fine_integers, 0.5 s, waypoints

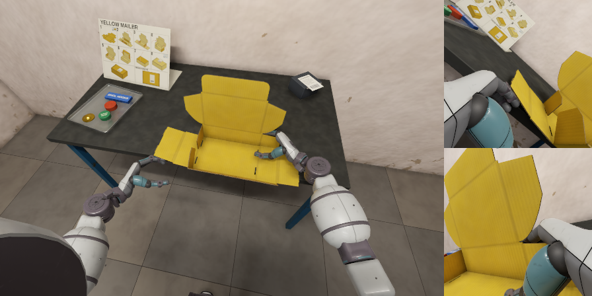R 665 -36 814, 8 86 -50, 90 15 41, 58, tips 22 20 152, 30 98 155, 5 98 154. L 476 332 788, 44 -86 -27, -89 -46 0, 86, tips 21 -5 153, 30 -110 155, 6 -111 154. Base. Head 11 54. Camera 124 15 1518, 57 12 -81, 20 -98 0
66542,-3586,81400,-13152,-19763,-12056,5758,2215,2017,15243,3000,9817,15528,550,9814,15418,47619,33233,78778,17960,-10893,13581,8550,2104,-490,15324,2951,-11044,15458,572,-11117,15432,0,0,0,1995,9502

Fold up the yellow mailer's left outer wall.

66430,-3517,80491,-13138,-19895,-11986,6799,605,722,15134,3027,9521,15523,553,9836,15423,49398,29393,83548,18085,-10897,13600,8592,2111,-501,15327,3043,-11148,15457,571,-11144,15429,60,-38,-2,1993,9506
